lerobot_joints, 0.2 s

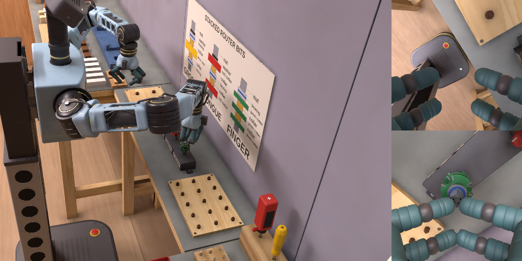R joints 111 36 -115 100 105 -75 6, 479 -139 103, 0 0 -100, 62 79 0, 3, tips 19 -9 110, 19 10 110, -19 6 108, -19 -6 108. L joints 114 67 -97 139 -71 95 41, 310 201 175, -3 2 -100, 86 -51 -3, 31, tips 19 23 109, 19 -24 109, -19 -23 109, -19 23 109. Torso joints 651. Base. Camera 7 -1347 1044, 31 76 -57, 94 -32 9
{"right_j1.pos": 110.9, "right_j2.pos": 35.9, "right_j3.pos": -114.9, "right_j4.pos": 99.6, "right_j5.pos": 104.7, "right_j6.pos": -75.4, "right_j7.pos": 6.2, "right_grip.pos": 3, "right_thumb_x.pos": 18.6, "right_thumb_y.pos": -9.1, "right_thumb_z.pos": 110.0, "right_index_x.pos": 18.6, "right_index_y.pos": 9.9, "right_index_z.pos": 109.5, "right_middle_x.pos": -18.6, "right_middle_y.pos": 6.4, "right_middle_z.pos": 107.7, "right_ring_x.pos": -18.6, "right_ring_y.pos": -6.5, "right_ring_z.pos": 107.8, "left_j1.pos": 113.9, "left_j2.pos": 67.0, "left_j3.pos": -96.5, "left_j4.pos": 139.1, "left_j5.pos": -71.3, "left_j6.pos": 94.5, "left_j7.pos": 41.4, "left_grip.pos": 28, "left_thumb_x.pos": 18.6, "left_thumb_y.pos": 23.5, "left_thumb_z.pos": 108.9, "left_index_x.pos": 18.6, "left_index_y.pos": -23.8, "left_index_z.pos": 109.1, "left_middle_x.pos": -18.6, "left_middle_y.pos": -23.2, "left_middle_z.pos": 108.7, "left_ring_x.pos": -18.6, "left_ring_y.pos": 22.8, "left_ring_z.pos": 108.6, "t1.pos": 651.3, "forward.pos": 0.0, "left.pos": 0.0, "turn_left.pos": 0.0}

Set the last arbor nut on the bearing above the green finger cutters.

{"right_j1.pos": 113.6, "right_j2.pos": 36.9, "right_j3.pos": -117.9, "right_j4.pos": 102.5, "right_j5.pos": 105.8, "right_j6.pos": -73.7, "right_j7.pos": 41.3, "right_grip.pos": 0, "right_thumb_x.pos": 18.6, "right_thumb_y.pos": -5.5, "right_thumb_z.pos": 108.1, "right_index_x.pos": 18.6, "right_index_y.pos": 3.9, "right_index_z.pos": 105.6, "right_middle_x.pos": -18.6, "right_middle_y.pos": 4.7, "right_middle_z.pos": 106.7, "right_ring_x.pos": -18.6, "right_ring_y.pos": -4.6, "right_ring_z.pos": 106.2, "left_j1.pos": 113.9, "left_j2.pos": 67.0, "left_j3.pos": -96.6, "left_j4.pos": 139.0, "left_j5.pos": -71.4, "left_j6.pos": 94.5, "left_j7.pos": 41.3, "left_grip.pos": 28, "left_thumb_x.pos": 18.6, "left_thumb_y.pos": 23.9, "left_thumb_z.pos": 108.9, "left_index_x.pos": 18.6, "left_index_y.pos": -23.7, "left_index_z.pos": 108.7, "left_middle_x.pos": -18.6, "left_middle_y.pos": -23.5, "left_middle_z.pos": 108.8, "left_ring_x.pos": -18.6, "left_ring_y.pos": 22.7, "left_ring_z.pos": 108.8, "t1.pos": 651.6, "forward.pos": 0.0, "left.pos": 0.1, "turn_left.pos": 0.0}
